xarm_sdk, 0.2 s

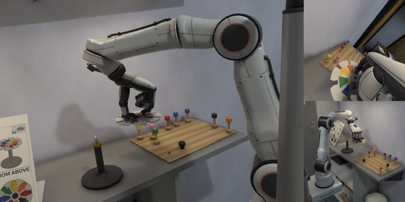R 526 124 174, 0 -1 -100, 7 -100 1, 14, tips 24 40 154, 25 87 156, 9 64 89, -14 61 80, -31 59 72. Base. Camera -257 548 469, 82 -51 -26, -55 -83 -10
arm.set_servo_cartesian([525.7, 123.9, 174.2, 179.5, 0.1, 4.3])
arm.set_gripper_position(90)
arm.move_thumb(24.1, 39.9, 154.4)
arm.move_index(25.0, 87.3, 156.2)
arm.move_middle(9.0, 63.9, 89.3)
arm.move_ring(-14.1, 60.9, 79.6)
arm.move_little(-31.1, 59.2, 72.4)
base.move(0.0, 0.0, 0.0)

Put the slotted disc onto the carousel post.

arm.set_servo_cartesian([520.5, 178.3, 175.4, 180.4, -0.1, 7.8])
arm.set_gripper_position(0)
arm.move_thumb(24.3, 46.6, 152.3)
arm.move_index(25.9, 80.5, 153.2)
arm.move_middle(9.0, 63.9, 89.2)
arm.move_ring(-14.3, 61.3, 79.3)
arm.move_little(-30.5, 59.2, 72.4)
base.move(0.0, 0.2, 0.0)
